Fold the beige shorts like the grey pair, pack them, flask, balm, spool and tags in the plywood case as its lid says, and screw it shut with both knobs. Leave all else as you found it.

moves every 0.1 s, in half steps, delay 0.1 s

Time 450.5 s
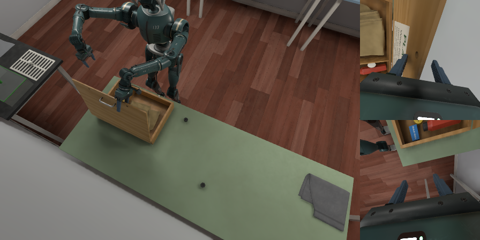C566 R329779492501600499456500410066e321730568 L409754384474579444466438429062e480731460

B493500500
B492500500
B491500500
B490500500
B490500500
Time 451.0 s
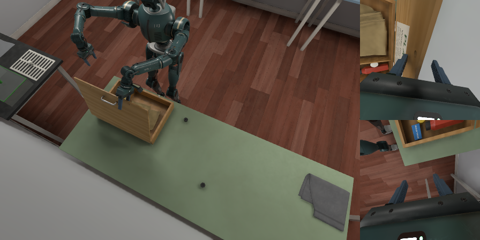C566 R331779496501600499456500410066e323730572 L411754388474579444466438429062e482731464

B490500500
B490500500
B490500500
B490501500
B490501500
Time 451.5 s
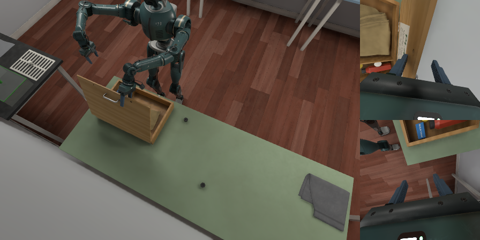C566 R333779501501600499456500410066e326730577 L413754393474579444466438429062e485731469

B490500500
B490500500
B490500500
B491500500
B492500500
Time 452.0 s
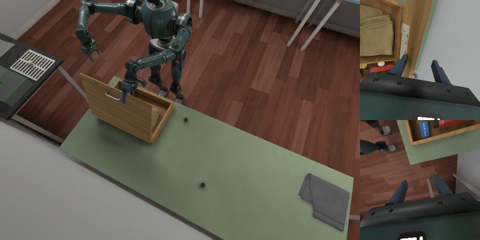C566 R336779506501600499456500410066e328730582 L415754398474579444466438429062e487731474

B493500500
B493500500
B494500500
B496500500
B497500500
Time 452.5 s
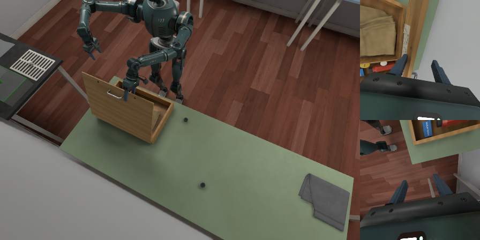C566 R337779509501600499456500410066e330730585 L417754401474579444466438429062e488731477

B497500500
hold
hold
hold
L502504506500500500497
